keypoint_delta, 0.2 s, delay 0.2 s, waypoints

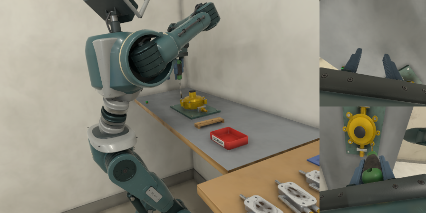R 83 164 1164, -1 100 0, -76 -1 -65, 32. L 57 245 1455, 0 100 0, 84 0 -54, 50. Base. Camera 380, -3 29 96, 99 11 0

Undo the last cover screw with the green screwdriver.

R498499498484500466524500543 L500501499496499503504499499 B500500500
